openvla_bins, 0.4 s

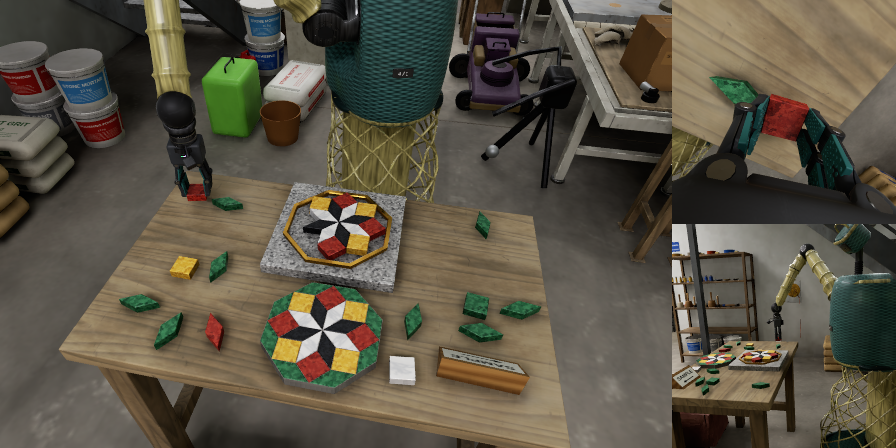R -375 -102 1231, -1 72 70, -100 3 -4, 49. Base. Camera 852, 1 -72 -69

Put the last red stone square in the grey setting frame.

197 133 101 128 105 106 88 128 128 128
